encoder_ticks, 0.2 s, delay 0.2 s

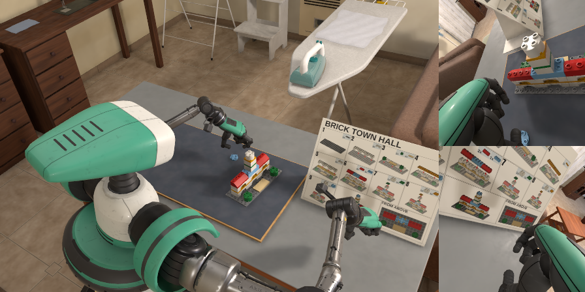R joints 70 71 -68 103 53 -61 51, 564 -353 102, 1 1 -100, 98 -22 1, 19, tips 17 23 106, 17 70 108, 6 43 74, -10 40 66, -21 39 60. L joints 49 39 -30 88 65 -74 -23, 586 205 90, 0 0 -100, -69 72 0, 28, tips 16 -17 107, 16 -76 107, 6 -44 75, -10 -40 66, -22 -39 59. Torso joints 241. Base. Camera -217 -744 1148, 46 61 -64, 75 -65 -8
2848,2855,1270,3218,2653,1349,2625,19,17,23,106,17,70,108,6,43,74,-10,40,66,-21,39,60,2601,2487,1711,3051,2788,1201,1787,28,16,-17,107,16,-76,107,6,-44,75,-10,-40,66,-22,-39,59,241,0,0,2048

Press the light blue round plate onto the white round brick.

2848,2855,1270,3218,2653,1349,2625,19,18,23,107,17,71,108,6,43,75,-10,40,67,-21,39,60,2586,2483,1717,2953,2826,1235,1657,26,16,-18,107,16,-75,107,6,-44,75,-10,-40,67,-21,-39,59,241,0,0,2048
